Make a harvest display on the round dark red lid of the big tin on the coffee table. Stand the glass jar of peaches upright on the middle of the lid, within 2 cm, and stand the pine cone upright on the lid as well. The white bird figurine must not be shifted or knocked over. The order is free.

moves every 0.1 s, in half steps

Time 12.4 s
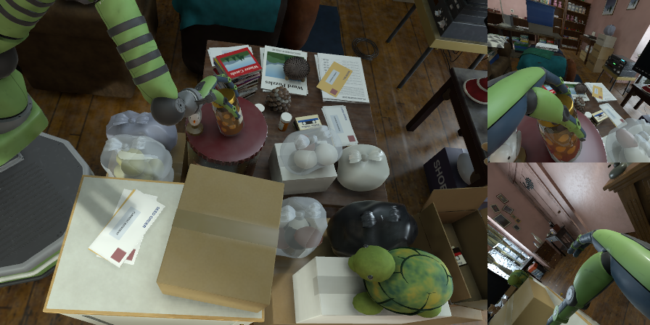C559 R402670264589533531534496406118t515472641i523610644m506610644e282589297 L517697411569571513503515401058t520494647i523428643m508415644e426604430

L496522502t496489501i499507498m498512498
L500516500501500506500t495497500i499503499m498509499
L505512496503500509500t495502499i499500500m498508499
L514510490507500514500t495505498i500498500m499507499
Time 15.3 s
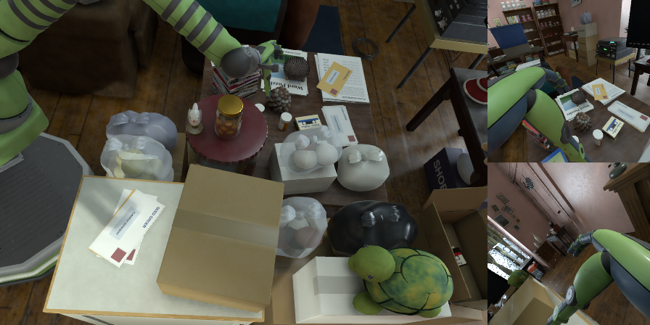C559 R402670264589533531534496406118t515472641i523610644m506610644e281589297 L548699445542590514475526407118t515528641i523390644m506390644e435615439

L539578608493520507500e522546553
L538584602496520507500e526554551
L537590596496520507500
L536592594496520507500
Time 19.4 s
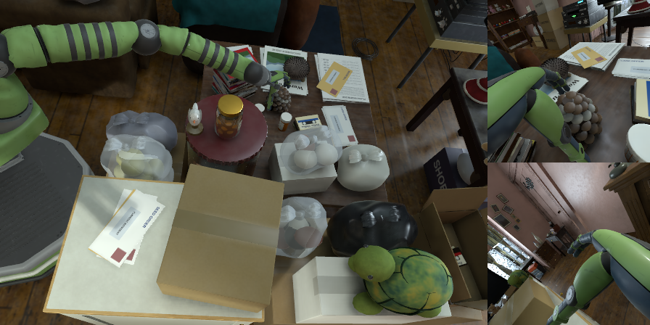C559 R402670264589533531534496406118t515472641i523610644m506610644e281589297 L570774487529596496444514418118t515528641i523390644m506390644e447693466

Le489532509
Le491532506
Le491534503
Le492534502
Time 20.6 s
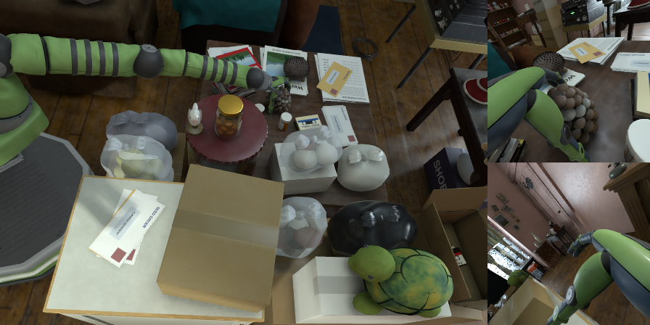C559 R402670264589533531534496406118t515472641i523610644m506610644e282589297 L572782487529596496444513418116t515524642i523393644m506393644e449707455

Le527498420
hold
hold
hold
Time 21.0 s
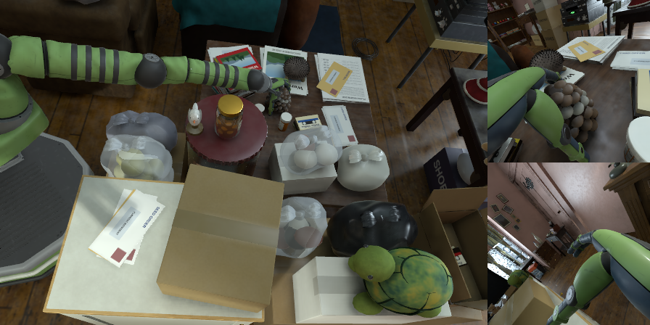C559 R402670264589533531534496406118t515472641i523610644m506610644e281589297 L572784487529596496444513418116t515524642i523393644m506393644e452707445

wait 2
Lt500499500i500501500
Lt500492501i500506500m500506500
Lt500490503i500512500m500512500
Lt500487501i500512500m500512500
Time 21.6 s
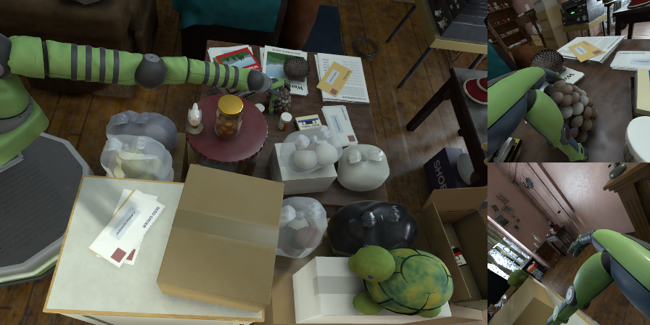C559 R402670264589533531534496406118t515472641i523610644m506610644e281589297 L573784487529596496444514418103t515517643i523400644m506400644e452707445

Lt500490500i500512500m500512500
Li500512500m500512500
Lt500494500i500511500m500512500
Lt500497504i500499500m500499500
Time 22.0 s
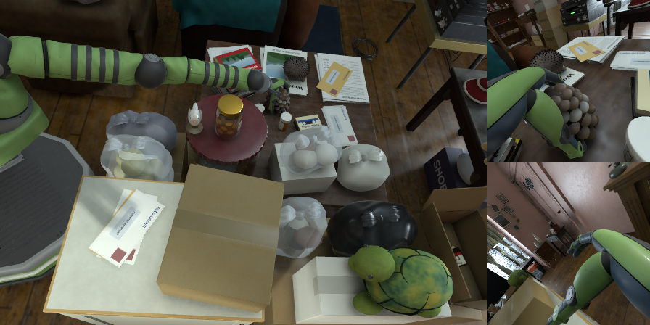C559 R402670264589533531534496406118t515472641i523610644m506610644e281589297 L573783487529596496444514418084t515512645i523414644m506412644e452707445

Lt501494500i500499500m500498499
Lt501485502i499506499m499504498
Li499509500m499507499
hold
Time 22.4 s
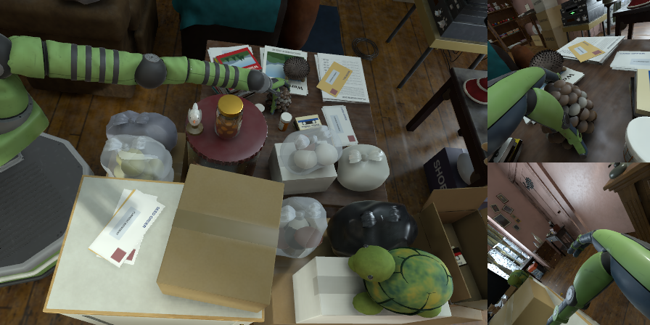C559 R402670264589533531534496406118t515472641i523610644m506610644e281589297 L573783487529596496444514418095t515515643i523405644m506403644e452707445

Li500512500m500510499
hold
hold
L500486500
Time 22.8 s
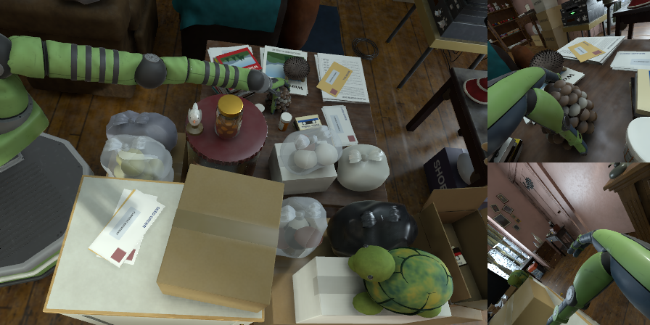C559 R402670264589533531534496406118t515472641i523610644m506610644e281589297 L573783487529596496444514418086t516509647i523409644m506406644e452707445

L504474501e501490510
L506460502t499494502i499507500m500506500e487488549
L502452501t500491503e480484578
L497446501m500507499e477478585
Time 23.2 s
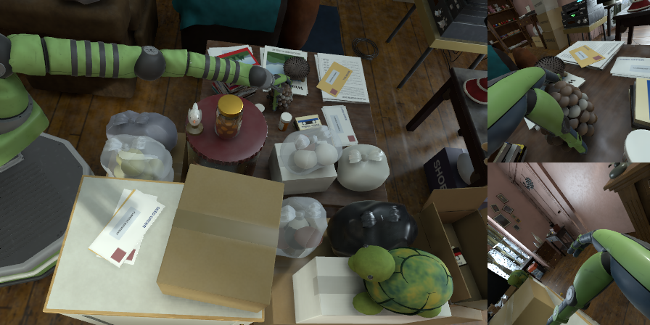C559 R402670264589533531534496406118t515472641i523610644m506610644e281589297 L574777488529596497445514418088t515511646i523409644m506407644e451705452

L494424498t501489503
L494396498
L492372497500502500500
L488362492500504500500
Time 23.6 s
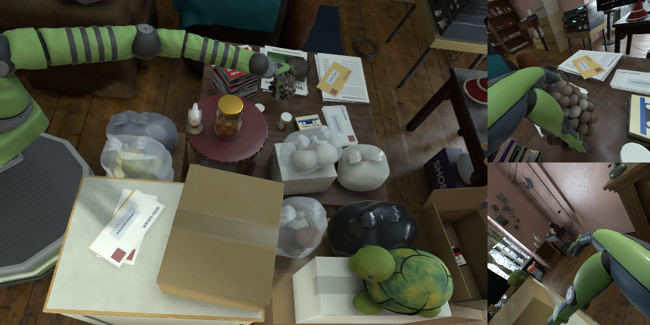C559 R402670264589533531534496406118t515472641i523610644m506610644e281589297 L573760487529596497444514418088t515511646i523410644m506407644e447697466

L481362485499508502500
L471364478499512502500e466432569
L459370468499516502500e457438572
L450376460500520500500
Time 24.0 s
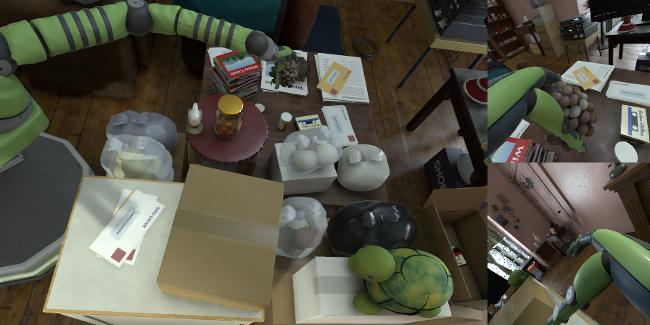C559 R402670264589533531534496406118t515472641i523610644m506610644e281589297 L568738483529596495439514422088t515511646i523410644m506407644e441685479

L438386449500524500500
L429398441499530502500
L418412431497534501500e439450567
L413422425497536501500e435458562
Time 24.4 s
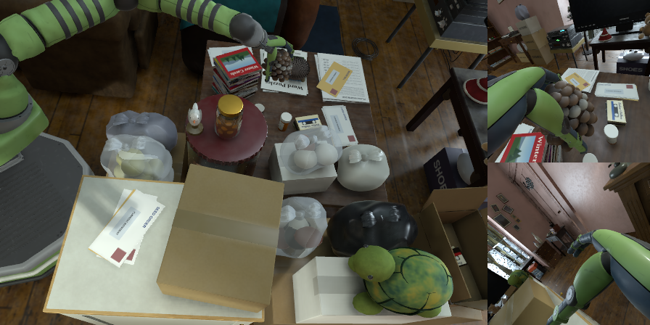C559 R402670264589533531534496406118t515472641i523610644m506610644e282589297 L556721472527596490426514434088t515511646i523410644m506407644e431674491

L408434422497538501500t500491502e432464558
L407440419499540502500e439464548
L406444418499542502500e440466544
L404446417499542502500e445486540
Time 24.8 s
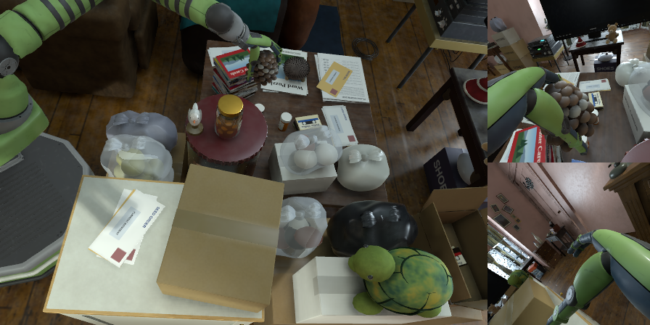C559 R402670264589533531534496406118t515472641i523610644m506610644e281589297 L540711458524596484413514453089t515512646i523410644m506407644e420668500

L407450416497540501500e455496532
L411458417497536501500e461500527
L424474419497530501500e476496515
L438494420499522502500e487500508
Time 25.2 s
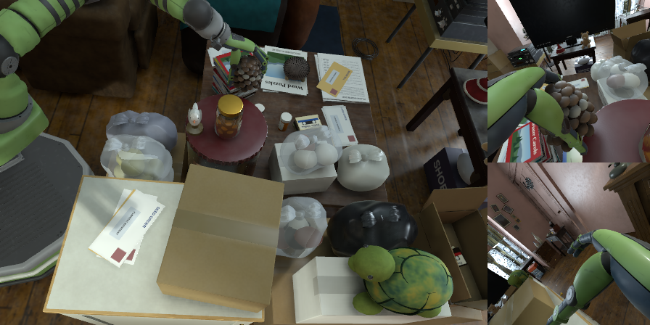C559 R402670264589533531534496406118t515472641i523610644m506610644e282589297 L525705444520596480405514471089t515512646i523410644m506407644e412666505

L457510428499514502500e503506499
L471518442
L485516464
L492508483
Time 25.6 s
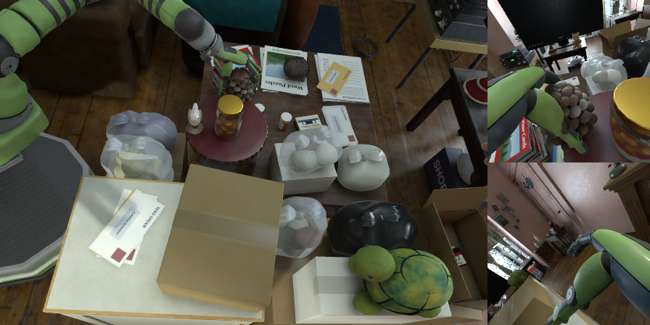C559 R402670264589533531534496406118t515472641i523610644m506610644e282589297 L521708435519596479404514475089t515512646i523410644m506407644e413667505

hold
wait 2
L498500499
L499504497498500499500
L499508497
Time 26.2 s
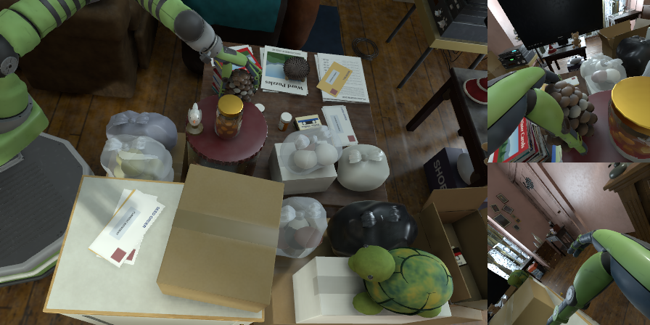C559 R402670264589533531534496406118t515472641i523610644m506610644e282589297 L520709434519596478404513475089t515512646i523410644m506407644e413668505

L499510497499500497500
L498510496499500497500
L499510494
L499510494
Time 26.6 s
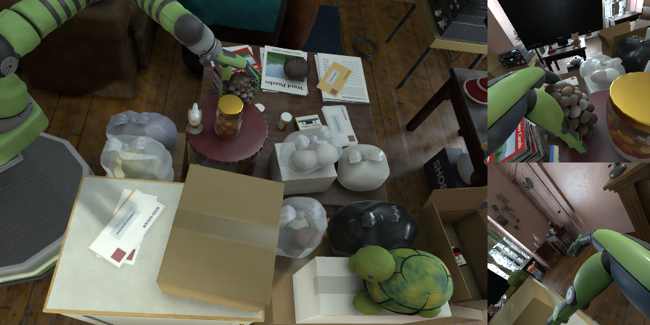C559 R402670264589533531534496406118t515472641i523610644m506610644e282589297 L521711433520595478404514475089t515512646i523410644m506407644e413669505

L501510496498500499500
L499510497
L499510497499500497500
L498510496499500497500
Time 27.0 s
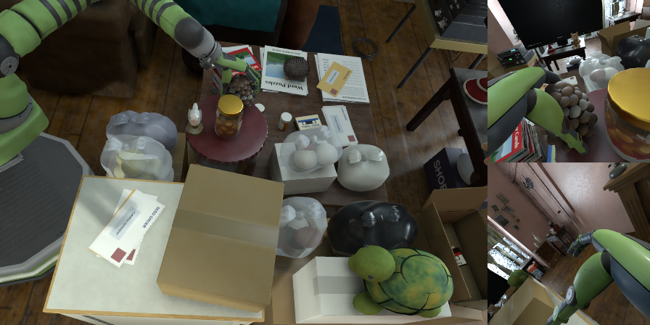C559 R402670264589533531534496406118t515472641i523610644m506610644e282589297 L521714433521595477404515475089t515512646i523410644m506407644e414671505

L498510496e503520499
L499510497498498499500e503518499
L501510496
L499510497499500497500
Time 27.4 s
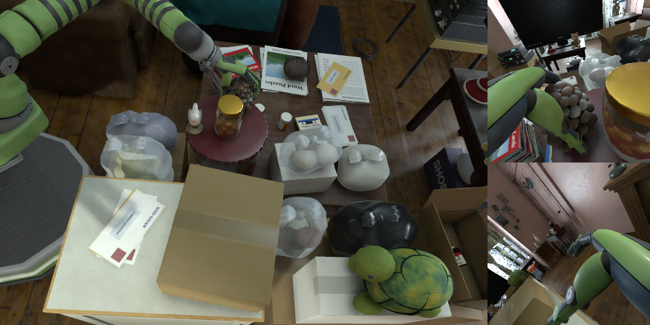C559 R402670264589533531534496406118t515472641i523610644m506610644e282589297 L521716432521595477405515474089t515512646i523410644m506407644e414673505

L499508497
L498508499
L497508501t500491502i500508500m499506500
L497510501
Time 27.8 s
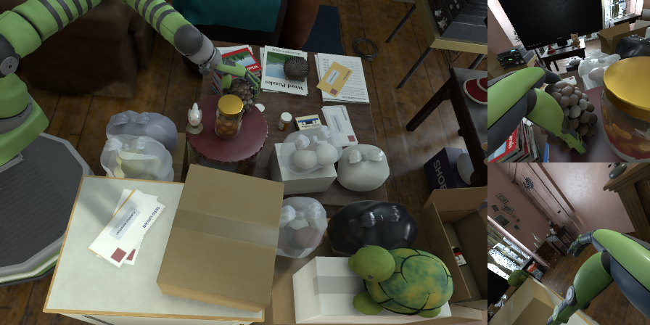C559 R402670264589533531534496406118t515472641i523610644m506610644e282589297 L522718432522595477405516475089t515513646i523410644m506407644e414674505

L497510501
L497496501
hold
hold
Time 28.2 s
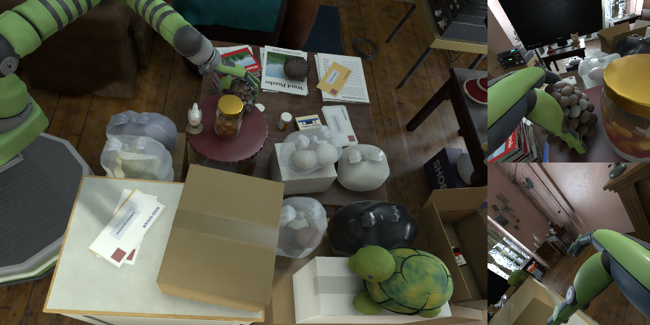C559 R402670264589533531534496406118t515472641i523610644m506610644e282589297 L521718432522595477405516475090t515513645i523409644m506407644e414674505

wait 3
Lt500491503i500508500
Lt500496501i500504500m500503500
Lt500501500i500499500m500499500
Lt500499499
Lt500502498i500498500m500498500
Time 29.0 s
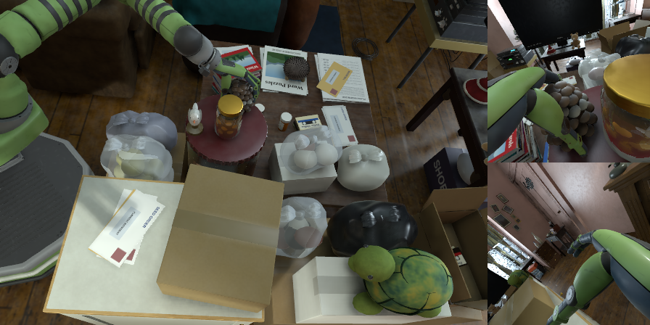C559 R402670264589533531534496406118t515472641i523610644m506610644e282589297 L521718432522595477405516475094t515515644i523408644m506405645e414674505

Lt501499499i500498500m500498500
Lt501501500i500497500m500497500
Lt500504499i500492499m500494499
Lt500505497i500491499
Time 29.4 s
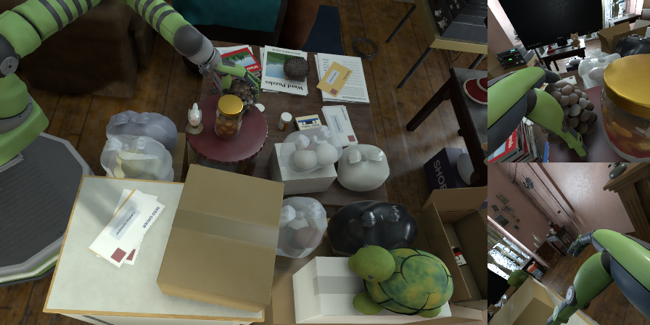C559 R402670264589533531534496406118t515472641i523610644m506610644e282589297 L521718432522595477405516475103t515519643i523401644m506399644e414674505

Lt500505498i500495499m500497499
Lt500501499m501500500
Li500501500m500501500
Lt500499501
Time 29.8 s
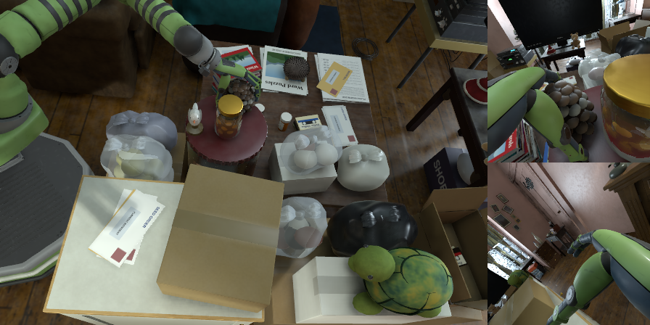C559 R402670264589533531534496406118t515472641i523610644m506610644e282589297 L521718432522595477405516475107t515520643i523398643m506399644e414674505

Lt500499500
hold
L495486504t500505499i500494500m500494500
L490466508t500509498i500491500m500491500
L488436514e487464506
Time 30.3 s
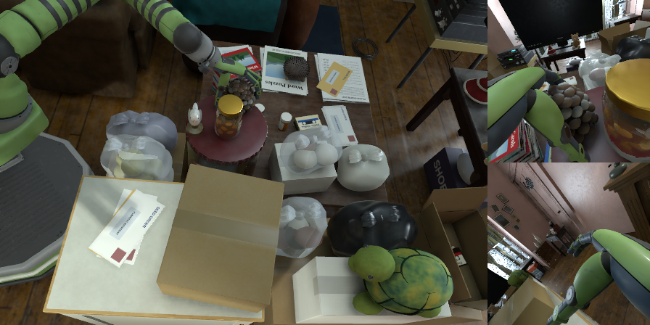C559 R402670264589533531534496406118t515472641i523610644m506610644e282589297 L521715433522595477405516475118t515526641i523391643m506392644e413673506

L491410518t500503499i500497500e485450504
L502392516e491444499
L513382513e502440489
L526382508e516444479
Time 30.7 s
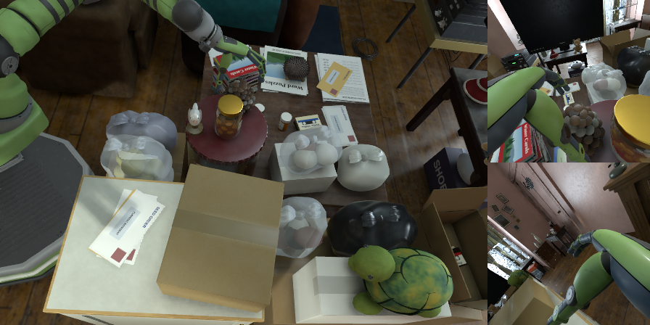C559 R402670264589533531534496406118t515472641i523610644m506610644e282589297 L522698435522595476405516475118t515528641i523390643m506390644e412664505

L531386504
L529404503
L522424503
L513452502
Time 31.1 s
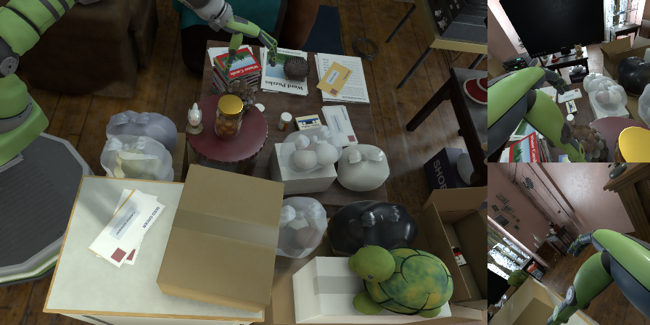C559 R402670264589533531534496406118t515472641i523610644m506610644e282589297 L527682436522595477405516475118t515528641i523390643m506390644e415655501

L506474502
hold
hold
hold
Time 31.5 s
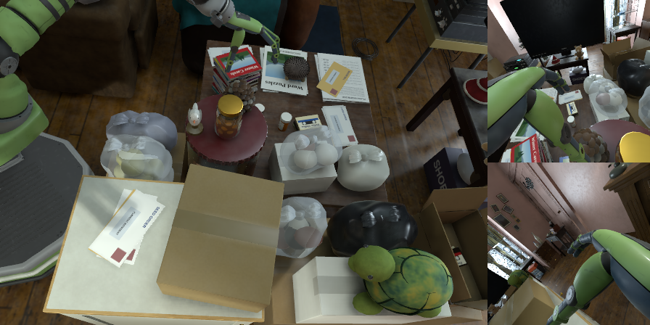C559 R402670264589533531534496406118t515472641i523610644m506610644e282589297 L527680436522595476405516475118t515528641i523390643m506390644e415654500

hold
hold
hold
hold
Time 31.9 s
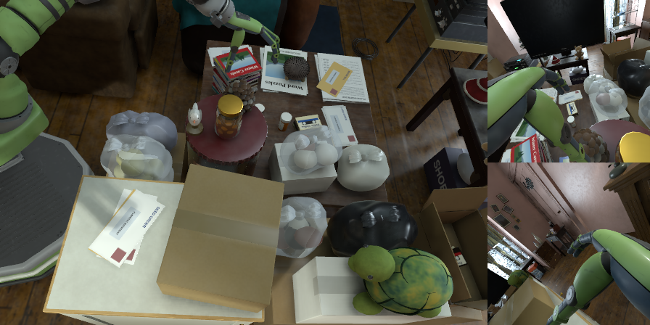C559 R402670264589533531534496406118t515472641i523610644m506610644e282589297 L527680436522595477405516475118t515528641i523390643m506390644e415654500

hold
